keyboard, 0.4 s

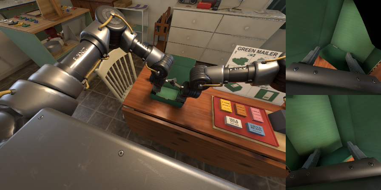R 253 531 392, 11 85 51, 38 -51 77, 83. L 109 504 446, 16 84 51, -21 54 -82, 81. Base. Head 20 55. Camera 1319, 0 81 58, 100 0 0

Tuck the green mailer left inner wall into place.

R> d1 s1 z2 L> a10 f7 w3 q3 l2
